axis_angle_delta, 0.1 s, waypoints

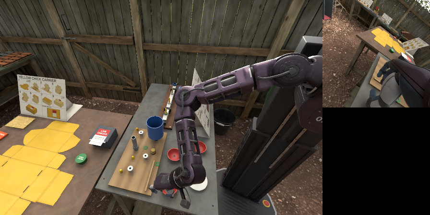R 417 -410 121, 11 1 -99, 21 -98 1, 20, tips 13 17 90, 14 62 92, 5 36 63, -8 34 55, -18 33 48. Base. Camera 601 -293 758, -66 -38 -65, -48 88 -3

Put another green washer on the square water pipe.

position: 0.6 -3.1 0.0; rotation: -0.05 0.05 -1.00 13.0; gripper: 2.1; thumb: 0.0 -0.1 0.1; index: 0.0 0.1 0.0; middle: 0.0 0.0 -0.1; ring: 0.0 0.0 0.0; little: 0.1 0.0 0.1
base: 0.0 0.0 0.0
